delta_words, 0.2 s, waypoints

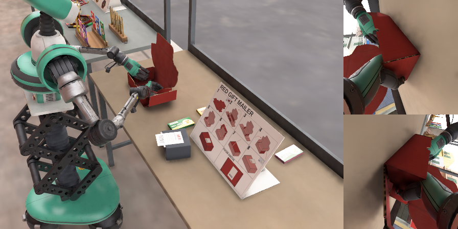R -63 1076 1571, 79 50 34, -45 10 89, 0, tips 18 40 124, 22 53 126, 3 50 125, -12 47 121, -27 48 108. L -165 1081 1767, 64 65 40, -46 -9 88, 13, tips 12 -35 123, 21 -63 124, 4 -62 124, -12 -63 122, -28 -65 109. Base. Camera 1111, 0 61 79, 100 0 0

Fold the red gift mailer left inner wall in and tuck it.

R right 1 down 9 away 1 tipaway 2 ccw 1 tipright 3t502534482i498480490m501491495r501496498l500500500 L right 1 down 3 away 3 tipaway 1 cw 1 tipright 2 close 13t506470486i500513496m500507498r500501500l500501500 B500500500
